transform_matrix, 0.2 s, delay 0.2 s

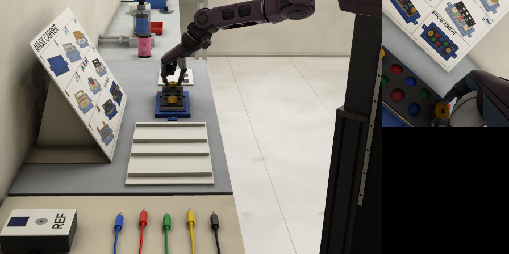R 7 -616 48, 0 0 -100, 71 -71 0, 11, tips 12 23 105, 13 56 105, 6 37 59, -8 35 53, -18 34 47. Base. Camera 1046 426 522, -67 -63 -38, -69 73 1
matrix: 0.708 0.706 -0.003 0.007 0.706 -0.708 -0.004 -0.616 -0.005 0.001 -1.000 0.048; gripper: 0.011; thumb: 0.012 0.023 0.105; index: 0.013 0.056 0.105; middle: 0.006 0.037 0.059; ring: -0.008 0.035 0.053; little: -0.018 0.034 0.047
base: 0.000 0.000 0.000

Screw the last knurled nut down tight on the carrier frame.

matrix: 0.709 0.706 -0.003 0.007 0.706 -0.709 -0.004 -0.615 -0.005 0.000 -1.000 0.047; gripper: 0.018; thumb: 0.008 0.019 0.104; index: 0.016 0.060 0.105; ring: -0.008 0.035 0.052; little: -0.018 0.034 0.046
